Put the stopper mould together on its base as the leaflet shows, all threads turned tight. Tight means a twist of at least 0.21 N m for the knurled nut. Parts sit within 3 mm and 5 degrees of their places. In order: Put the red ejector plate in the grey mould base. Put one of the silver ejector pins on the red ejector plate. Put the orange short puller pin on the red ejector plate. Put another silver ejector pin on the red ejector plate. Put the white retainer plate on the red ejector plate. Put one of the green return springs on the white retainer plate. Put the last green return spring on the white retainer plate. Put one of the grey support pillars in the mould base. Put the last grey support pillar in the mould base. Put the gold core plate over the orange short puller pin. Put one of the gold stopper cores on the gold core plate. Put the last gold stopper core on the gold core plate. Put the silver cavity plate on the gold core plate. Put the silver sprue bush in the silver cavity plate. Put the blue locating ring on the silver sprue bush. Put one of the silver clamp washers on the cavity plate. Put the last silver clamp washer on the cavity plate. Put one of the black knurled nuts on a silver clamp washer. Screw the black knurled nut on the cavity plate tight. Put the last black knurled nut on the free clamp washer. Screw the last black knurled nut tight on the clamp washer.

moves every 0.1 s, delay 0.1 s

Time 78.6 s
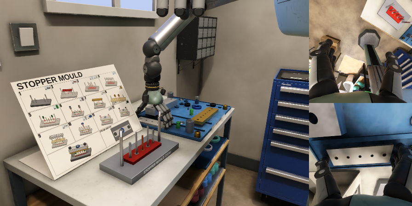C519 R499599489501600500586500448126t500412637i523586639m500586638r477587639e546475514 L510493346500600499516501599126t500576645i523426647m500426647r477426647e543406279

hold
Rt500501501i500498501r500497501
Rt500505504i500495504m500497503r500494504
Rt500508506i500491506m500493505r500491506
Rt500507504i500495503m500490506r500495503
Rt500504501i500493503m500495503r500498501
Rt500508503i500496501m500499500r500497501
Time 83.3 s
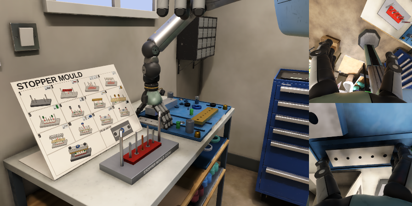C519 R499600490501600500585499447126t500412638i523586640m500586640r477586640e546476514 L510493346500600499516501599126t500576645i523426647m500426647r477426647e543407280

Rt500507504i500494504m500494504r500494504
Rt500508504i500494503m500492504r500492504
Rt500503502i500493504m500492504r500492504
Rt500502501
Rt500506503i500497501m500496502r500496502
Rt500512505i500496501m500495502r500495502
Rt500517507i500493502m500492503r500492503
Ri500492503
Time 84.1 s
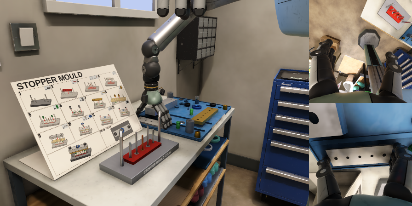C519 R499600490501600500585499447126t500416640i523582642m500582642r477582642e546476514 L510493346500600499516501599126t500576645i523426647m500426647r477426647e543407280

Rt500514507i500492504m500491504r500491504
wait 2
R501502500
hold
R501499500
R501496500
R501493500
R501490500
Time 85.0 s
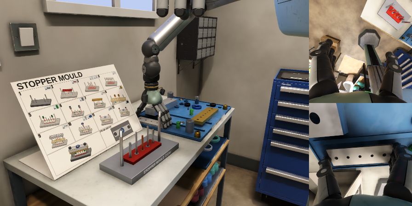C519 R499599490501600500585499447126t500416640i523581643m500581643r477581643e546475514 L510493347500600499516501599126t500576645i523426647m500426647r477426647e543407280

R502491500500499500500
R504493501500496500500
R506496502500492500500
R507498503500489500500
R509499504500486500500
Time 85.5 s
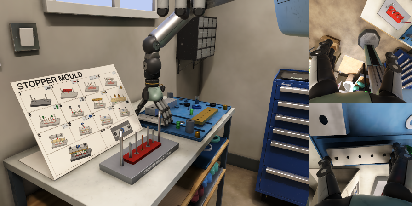C519 R500596490501600500589499455126t500416640i523581643m500581643r477581643e548472516 L511493346500600499516501599126t500576645i523426647m500426647r477426647e543407279

R511499504500484500500e507500506
R513498504500483500500e510501508
R516498504500483500500e508499507
R518499503500485500500e510498508
R519500503500487500500e513503509
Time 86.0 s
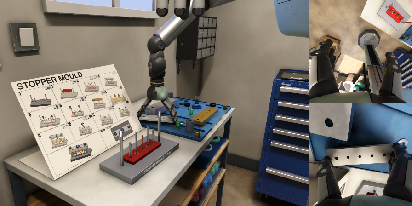C519 R507596493501600500599499484126t500416640i523581643m500581643r477581643e553472521 L510493347500600499516501599126t500576645i523426647m500426647r477426647e543407279

R517500502500491500500e512504508
R513501501500494500500
R507502500
R503503500500499500500
R501502499
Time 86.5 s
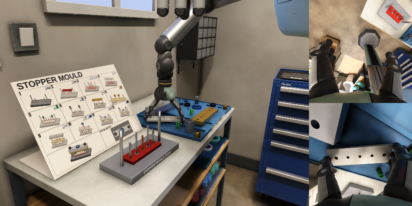C519 R513597493501600500600499497126t500416640i523581643m500581643r477581643e557473523 L511493347500600499516501599126t500576645i523426647m500426647r477426647e543407280

hold
hold
Rt500512506i500495503m500494503r500494503
Rt500505502i500498501m500497501r500497501
Rt500500499i500500499m500500499r500500499
Rt500499499i500500499m500501499r500501499
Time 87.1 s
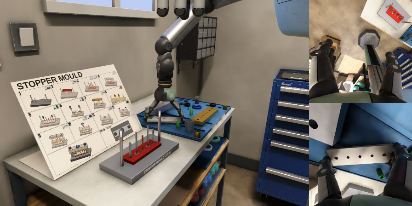C519 R513597493501600500600499497126t500415639i523582642m500582642r477582642e557473523 L510493347500600499516501599126t500576645i523426647m500426647r477426647e543407280

Ri500501500
Rt500499500i500501500m500501500r500501500
Rt500498499i500502499m500502499r500502499
Rt500496497i500504497m500504497r500504497
Rt500498498
Rt500499499
Ri500501499
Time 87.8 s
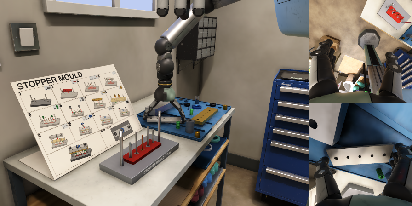C519 R513597493502600500600499497126t500411637i523587639m500587639r477587639e557473523 L510493347500600499516501599126t500576645i523426647m500426647r477426647e543407280

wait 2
R501494500
R501486500
R501476500500503500500t500501500
R501469500500507500500
R501476499500511500500
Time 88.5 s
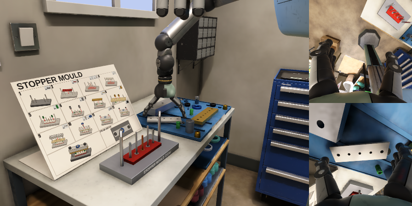C519 R513590493501600500600499494126t500412637i523587639m500587639r477587639e560469526 L510493347500600499516501599126t500576645i523426647m500426647r477426647e543407280

R500488500500515500500
R499497500500517500500
R500499500500517500500
R500499500500517500500
R500499500499518500500
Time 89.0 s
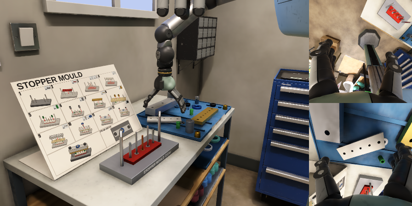C519 R513585493501600500594499465126t500412637i523587639m500587639r477587639e561469527 L510493347500600499516501599126t500576645i523426647m500426647r477426647e543407280

R500499499499518500500e498499499
R501499499500517500500
R499499499500517500500
R500500500500517500500
R500499500500518500500
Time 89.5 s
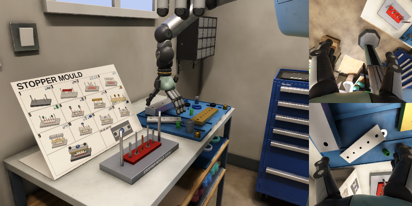C519 R512585493501600499577499436126t500412637i523587639m500587639r477587639e562469527 L511493347500600499516501599126t500576645i523426647m500426647r477426647e543407280

R500499500500518499500
R500499500499517500500
R500499500499517500500
R500499500500517500500
R500500499500517500500
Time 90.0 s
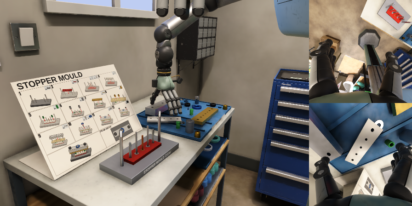C519 R511585494501600498551498414126t500412637i523587639m500587639r477587639e563471527 L510493347500600499516501599126t500576645i523426647m500426647r477426647e543407280

R500500499500517499500
R500499499499517499500
R500499500499517500500
R500499501500517500500
R500499500500516500500
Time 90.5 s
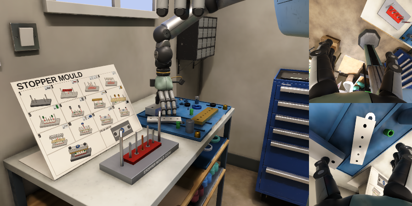C519 R511585493501600497520497402126t500412637i523587639m500587639r477587639e564473527 L510493347500600499516501599126t500576645i523426647m500426647r477426647e543407280

R501499499500514500500
R500499499500510500500
R500499500500507500500
R501499500500505500500e496498498
hold
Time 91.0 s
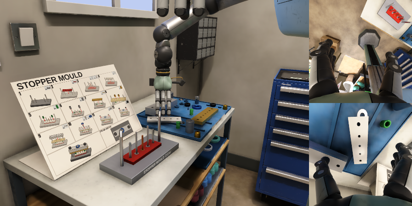C519 R511585494500600497499497400126t500412637i523587639m500587639r477587639e564473527 L510493347500600499516501599126t500576645i523426647m500426647r477426647e543407280

hold
R501500499500500500500
hold
R501499500
hold
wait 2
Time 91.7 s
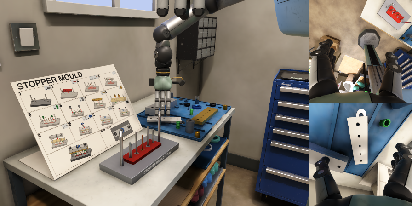C519 R511585494500600497498497400126t500412637i523587639m500587639r477587639e564473527 L510493347500600499516501599126t500576645i523426647m500426647r477426647e543406280

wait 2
R501500499i500496502m500497502r500497502
R501501499t500503503i500493505m500494505r500494505
R501501500t500507505i500490506m500491506r500491506
R501501500t500510506i500489506m500489506r500489506
R501502499t500511506i500488504m500488504r500488504
R501502499t500510504i500489502m500488502r500488502
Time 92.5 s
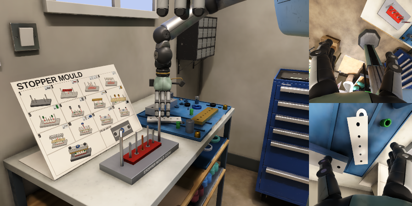C519 R511586493500600497498497400126t500420642i523574646m500575646r477574646e563473527 L510493347500600499516501599126t500576645i523426647m500426647r477426647e543406280

R501501499t500508503i500491501m500490501r500490501
R501501500t500507501i500491500m500491500r500491500
R501502500t500505501i500491500m500491500r500491500
Rt500507500i500490500m500490500r500490500
R501501499t500509500i500489500m500489500r500489500
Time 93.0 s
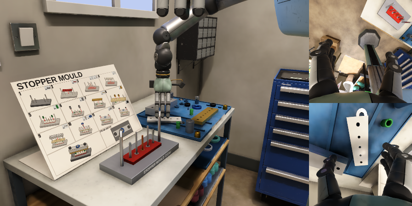C519 R511588494500600497498497400110t500431645i523558647m500558647r477558647e563474527 L510493347500600499516501599126t500576645i523426647m500426647r477426647e543406280

R501502499t500510500i500489500m500489500r500489500
R501502500t500510500i500489500m500489500r500489500
R501501500t500510500i500489500m500489500r500489500
R501501500t500510499i500490500m500495500r500495500
R501501500t500510499i500495500m500495500r500495500
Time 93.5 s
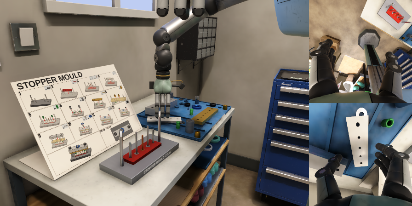C519 R511589493500600497498497400080t500445645i523541647m500543647r477543647e563475526 L510493347500600499516501599126t500576645i523426647m500426647r477426647e543406280

R501501500499501500500t500511500i500497500m500495500r500495500
R501501499t500511500
R502502500500500500500t500503500i500497500m500498500r500498500
Rt500512499i500492499m500493499r500493499
R501501499t500501500i500499500m500499500r500499500
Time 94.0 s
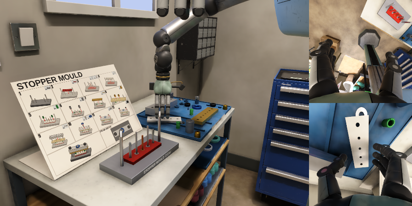C519 R511590494501600496497496400063t500457645i523536647m500537646r477537646e563475526 L510493347500600499516501599126t500576645i523426647m500426647r477426647e543406280

R501502499t500503500i500502500m500501500r500501500
R501502500t500501500
R501501500
R501501499t500501500
R501501500
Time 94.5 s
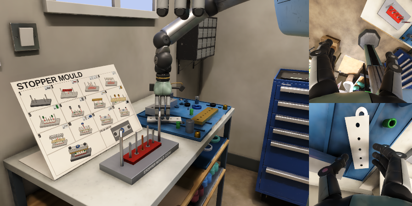C519 R511591493501600496497496400060t500460645i523538647m500538646r477538646e563476526 L510493347500600499516501599126t500576645i523426647m500426647r477426647e543406280

R501501500
R501502500
hold
R501502499
R501506499
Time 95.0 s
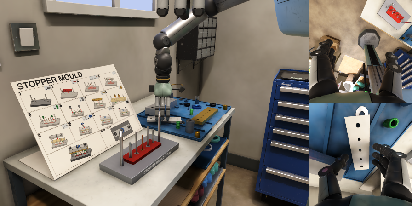C519 R511593494501600496497496400060t500460645i523538647m500538646r477538646e562477526 L510493347500600499516501599126t500576645i523426647m500426647r477426647e543406280

R501510500
R501508499
R501505499
hold
R501500500
